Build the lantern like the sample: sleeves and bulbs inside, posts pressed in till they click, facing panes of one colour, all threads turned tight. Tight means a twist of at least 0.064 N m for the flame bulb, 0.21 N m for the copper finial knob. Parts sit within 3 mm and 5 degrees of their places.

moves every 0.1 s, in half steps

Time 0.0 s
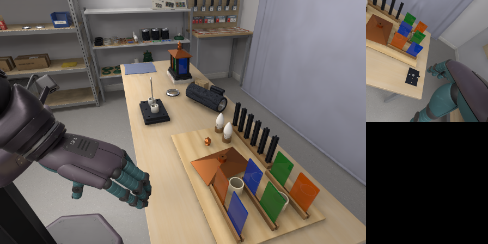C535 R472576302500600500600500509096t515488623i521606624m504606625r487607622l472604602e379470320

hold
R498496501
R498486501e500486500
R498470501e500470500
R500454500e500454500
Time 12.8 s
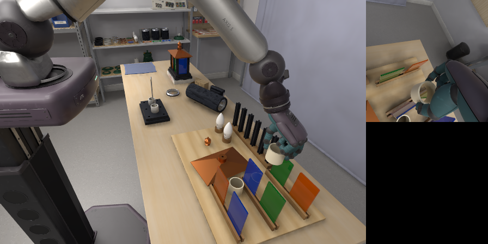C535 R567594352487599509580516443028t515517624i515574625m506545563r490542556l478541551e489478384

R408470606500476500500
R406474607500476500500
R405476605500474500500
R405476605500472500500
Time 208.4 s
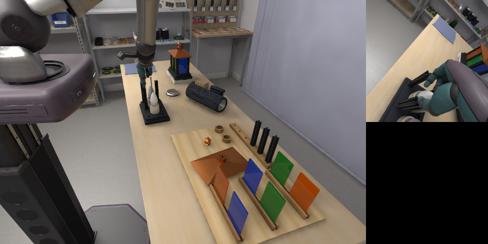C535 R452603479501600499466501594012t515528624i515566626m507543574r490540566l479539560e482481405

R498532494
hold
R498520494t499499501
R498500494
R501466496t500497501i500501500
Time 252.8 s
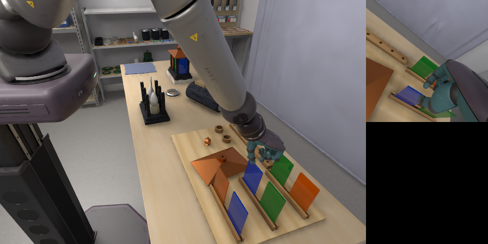C535 R559607354500600500595500532006t515531624i516562626m506543574r490540566l478539560e487482323

hold
hold
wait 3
R499498503
hold
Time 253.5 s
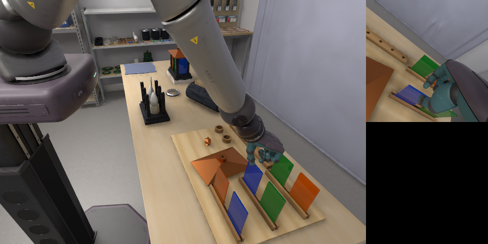C535 R559608354500600500595500532006t515531624i516562626m506543574r490540566l478539560e488483323

hold
hold
R499514503
R499530503
R499540503
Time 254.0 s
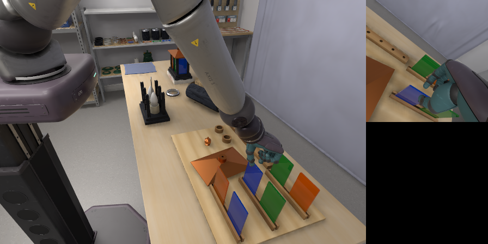C535 R559610354500600500595500532006t515531624i516562626m506543574r490540566l478539560e489484324

R498536501
R498522501
hold
R498502501
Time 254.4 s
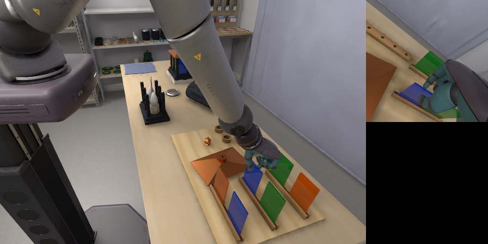C535 R559615354500600500595500532006t515531624i516562626m506543574r490540566l478539560e490488324

Rt500506500i500494500
hold
Ri501494500
Rt500505500i501494500
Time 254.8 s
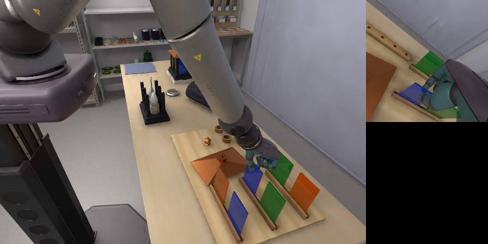C535 R559615354500600500595500532000t515537625i516557626m506543574r490540566l478539560e490488324

Rt500505500i501494500
Rt500505500
Rt500503498i501494498m500500499
Rt500508497i501492497m500500497r500500497l500500497
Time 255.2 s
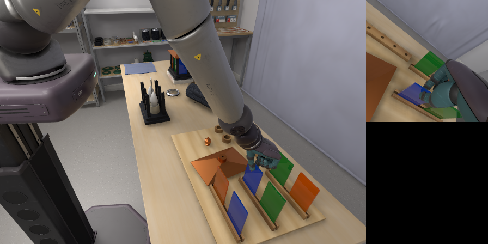C535 R559614354500600500595500532000t515538625i517553626m506543574r490540566l478539560e490488324

Rl501500497
Rt501509497i501496498m500500497r500500497
Rm500500497r500500497l501501498
hold
Rm500500497r500500497l500500498
